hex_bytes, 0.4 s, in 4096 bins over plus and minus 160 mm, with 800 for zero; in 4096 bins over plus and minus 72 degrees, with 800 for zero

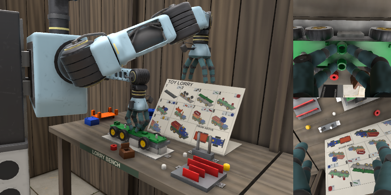R 207 83 946, 0 100 0, -49 0 87, 112, tips 19 -66 131, 19 66 131, -19 66 131, -19 -66 131. L -27 311 982, -1 100 0, 74 0 -67, 14, tips 19 15 131, 19 -16 131, -19 -16 131, -19 15 131. Base. Camera 389, 1 18 98, 100 -4 0

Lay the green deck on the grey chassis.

8008008008008008000008008008008008008008008008008008008007FF80080F800800800DA380188382380074183F8007518348008B583C800800800
